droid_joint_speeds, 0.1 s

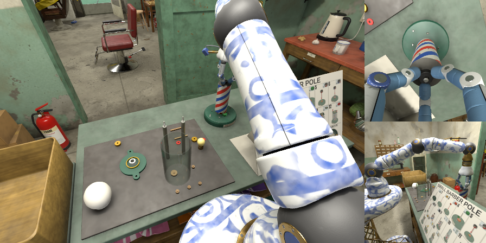R joints 20 61 -43 51 37 79 22, 554 -371 207, -1 0 -100, 27 -96 0, 19, tips 0 -16 146, 16 9 146, -16 9 146. Torso joints 591. Base. Camera 101 181 589, 61 -44 -66, -59 -80 -1

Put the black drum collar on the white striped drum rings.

[-0.03, -0.06, -0.01, 0.06, -0.02, 0.00, -0.01, 0.84, 0.000, 0.000, 0.000, 0.000, 0.000, 0.000, 0.000, 0.000, 0.000, 0.000, 0.000, 0.000, 0.00]
